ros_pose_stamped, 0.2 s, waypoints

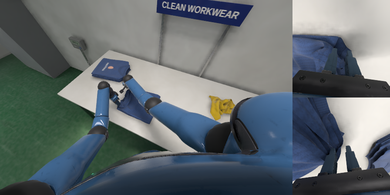R 736 -20 861, 41 3 -91, 60 74 30, 25. L 594 103 861, -6 -18 -98, 80 57 -15, 23. Base. Head -15 56. Camera 99 -18 1615, 54 -14 -83, -26 -97 0
right_pose: {position: {x: 0.7360, y: -0.0204, z: 0.8611}, orientation: {x: 0.346, y: 0.914, z: 0.089, w: 0.193}}
right_gripper: {position: 0.0249}
left_pose: {position: {x: 0.5939, y: 0.1026, z: 0.8610}, orientation: {x: 0.452, y: 0.887, z: -0.092, w: 0.014}}
left_gripper: {position: 0.0232}
base: {forward: 0.0000, left: 0.0000, turn_left: 0.000}
head: {pan: -0.261, tilt: 0.978}

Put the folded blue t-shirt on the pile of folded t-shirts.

right_pose: {position: {x: 0.7448, y: -0.0097, z: 0.8613}, orientation: {x: 0.348, y: 0.905, z: 0.121, w: 0.215}}
left_pose: {position: {x: 0.6042, y: 0.1145, z: 0.8616}, orientation: {x: 0.442, y: 0.894, z: -0.062, w: 0.023}}
left_gripper: {position: 0.0261}
head: {pan: -0.259, tilt: 0.977}
